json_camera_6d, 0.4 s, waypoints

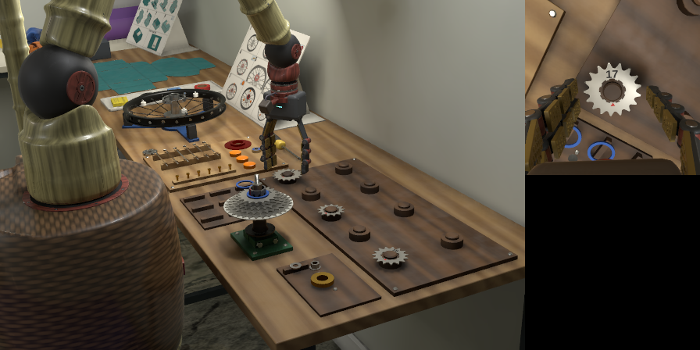R 60 -28 1718, 5 93 37, 85 16 -50, 83. Camera 1487, -6 -92 -38
{"arm": {"position": [0.060, -0.028, 1.718], "rotation": [0.522, -0.343, 0.781, 0.851, 0.157, -0.501], "gripper": 0.083}}

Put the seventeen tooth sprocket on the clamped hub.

{"arm": {"position": [0.060, -0.013, 1.723], "rotation": [0.523, -0.343, 0.781, 0.851, 0.157, -0.501], "gripper": 0.083}}
